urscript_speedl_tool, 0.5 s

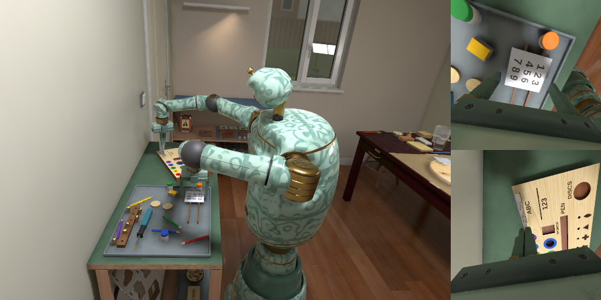R -315 620 1414, 0 100 1, 87 0 50, 0. L -96 683 1027, 1 100 4, 100 -2 9, 98. Base. Camera 735, 3 41 91, 100 -6 0

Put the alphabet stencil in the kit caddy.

speedl(in_tool([0.000, 0.001, 0.001, 0.00, 0.00, 0.00]), a=5) # right
rq_move(254) # right
speedl(in_tool([-0.003, 0.000, 0.010, 0.04, -0.07, 0.08]), a=5) # left
rq_move(28) # left
set_base([0.000, 0.000, 0.000])
